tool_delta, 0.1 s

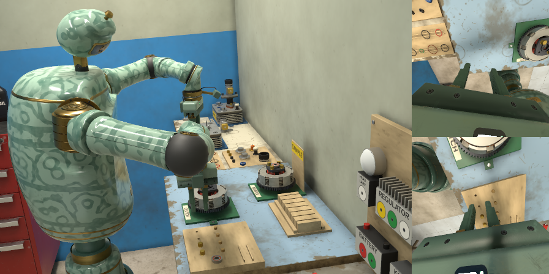R -61 578 1146, 1 100 0, 99 -1 11, 24. L -72 475 1527, 0 100 0, -21 0 -98, 45. Base. Camera 1519, -2 31 95, 100 7 0

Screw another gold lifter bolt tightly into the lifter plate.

R451493518500499460500 L500500500500500500500 B500500500
